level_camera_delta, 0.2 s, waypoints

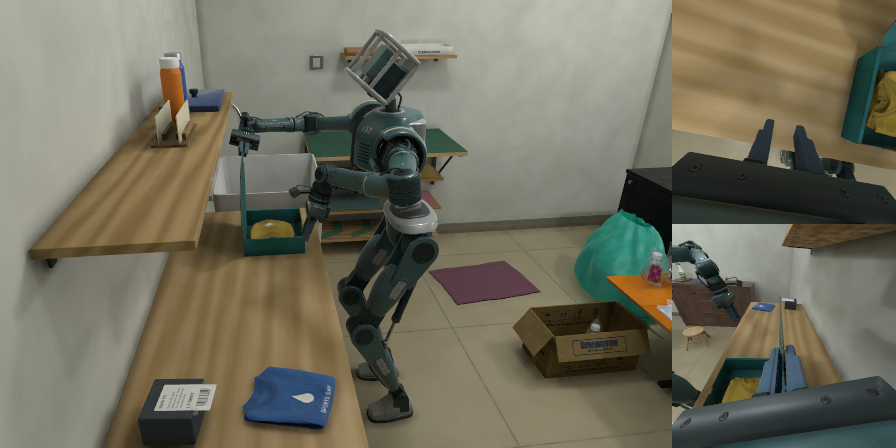R -343 555 1839, 6 24 -97, -95 -28 -13, 7. L -95 708 1460, -34 94 -5, -13 0 99, 28. Base. Camera 866, 0 42 91, 100 0 0

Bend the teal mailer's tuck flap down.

R503503500498500514501 L500500500 B500500500
